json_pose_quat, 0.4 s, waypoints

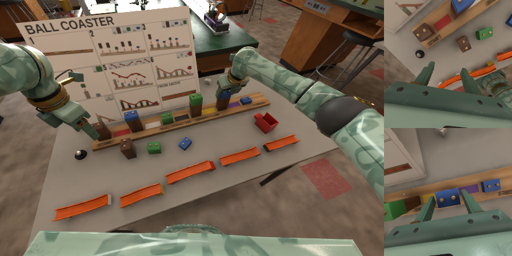R 678 -138 874, 34 11 -93, 33 -94 1, 64. L 399 329 959, 0 0 -100, -43 -90 0, 64. Base. Head 1 54. Camera 157 2 1320, 59 1 -81, 2 -100 0
{"right": {"position": [0.678, -0.138, 0.874], "rotation": [0.027, -0.969, -0.167, -0.182], "gripper": 0.064}, "left": {"position": [0.399, 0.329, 0.959], "rotation": [0.001, 0.976, -0.219, 0.000], "gripper": 0.064}, "base": [0.000, 0.000, 0.000], "head": [0.023, 0.944]}

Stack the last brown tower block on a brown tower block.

{"right": {"position": [0.676, -0.138, 0.891]}, "left": {"position": [0.401, 0.324, 0.955], "rotation": [0.001, 0.970, -0.245, 0.000]}}
